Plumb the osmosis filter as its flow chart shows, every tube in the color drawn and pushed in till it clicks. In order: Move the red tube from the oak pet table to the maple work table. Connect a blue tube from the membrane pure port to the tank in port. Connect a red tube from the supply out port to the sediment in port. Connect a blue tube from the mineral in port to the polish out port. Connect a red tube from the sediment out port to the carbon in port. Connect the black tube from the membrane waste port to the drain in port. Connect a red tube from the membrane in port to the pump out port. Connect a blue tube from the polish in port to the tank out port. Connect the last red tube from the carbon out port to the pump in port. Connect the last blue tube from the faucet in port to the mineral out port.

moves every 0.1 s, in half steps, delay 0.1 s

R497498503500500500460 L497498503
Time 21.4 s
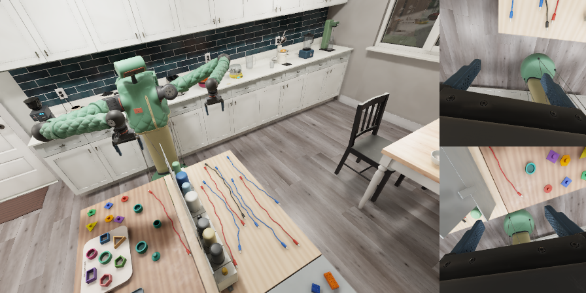C538 R356670467500600500405500468110e233634488 L473683581500600501405500468110e494625706

R497502503500504500460
R494508503503508500460 L497496503
R491518506504516501460
R490530510506526500460
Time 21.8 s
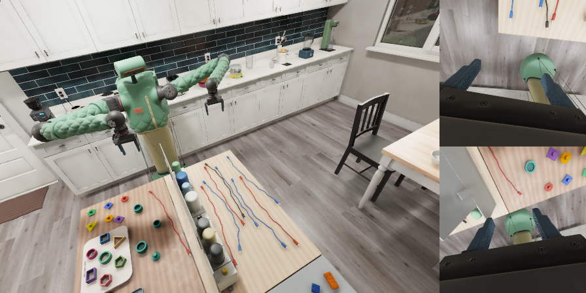C538 R356673467499600502403500476058e232635487 L473683581500600501405500468110e494625706

R487540513507532502460
R487544513508534500500
R487546513508536500500
R486548514508538500500
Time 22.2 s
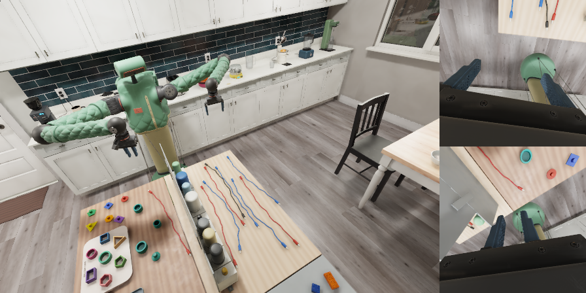C538 R354682469500600507400500498029e229640487 L472683581500600501405500468110e494625706

R486546514510538499500
R488548514510538499500e490526498
R488546511509536497500
R487546513509536497500
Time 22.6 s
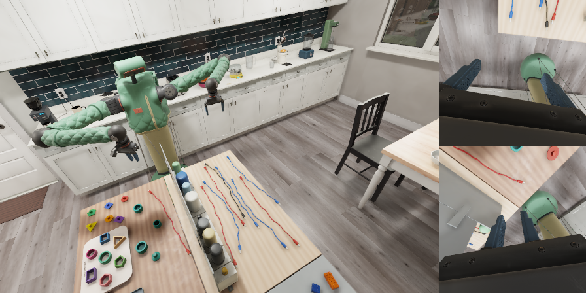C538 R352692472503599514403500525029e225645487 L472683581500600501405500468110e494625706

R486546514509536497500
R488546514507536496500
R487546513509538494500
R487546513509536494500
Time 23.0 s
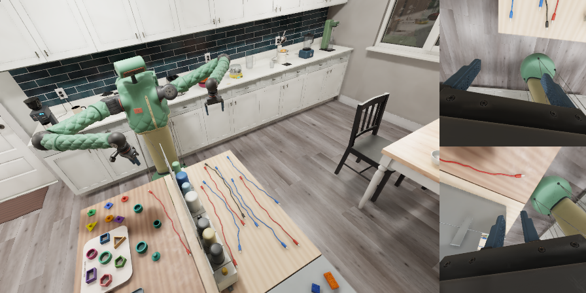C538 R349704474511598518415500553029e219651488 L473683581500600501405500468110e494625706

R487546513509536494500e477526505
R487546513507536493500
R488544514506538494500
R488546514506538494500
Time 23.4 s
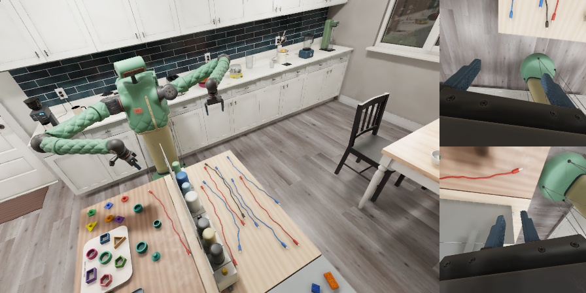C538 R347713477519596519430500571029e212657490 L472683581500600501405500468110e494625706

R488546511506536492500
R488546511506536492500
R487544513503536492500
R487546513503536492500
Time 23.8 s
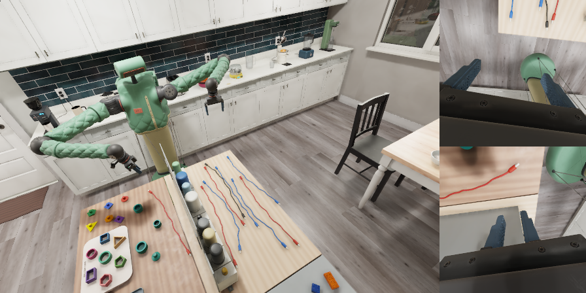C538 R346723479529594516452500588029e205663493 L472683581500600501405500468110e494625706

R487546513503536492500
R487546513504536490500e476522512
R488544511503536492500e476524512
R488546511502538490500e479526512
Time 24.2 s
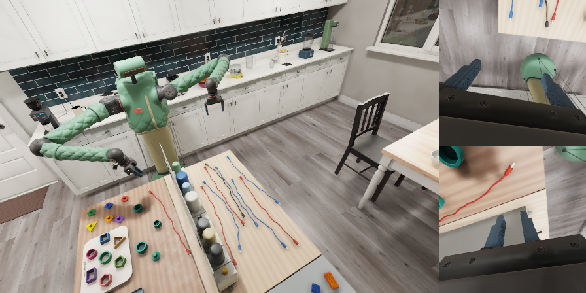C538 R343734481539592508480500598029e198668496 L473683581500600501405500468110e494625706

R491550511502538490500
R493548507502536490500
R496548504500536492500
R497550500497538491500
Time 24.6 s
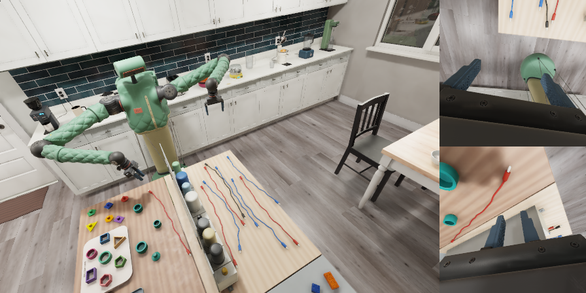C538 R342744482545589499503500600029e194674499 L472683581500600501405500468110e494625706

R499550501497538491500
R499548501499538490500
R499548501499536490500e504540504
R499550501496536490500e507544504
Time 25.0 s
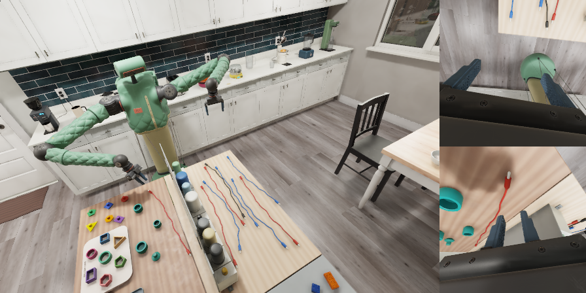C538 R343755482549586485530500595029e192682501 L473683581500600501405500468110e494625706

R500546500494536491500e510552504
R500544500496534493500e510554504
R500534500496528493500e510546504
R499522501497520494500e508532503
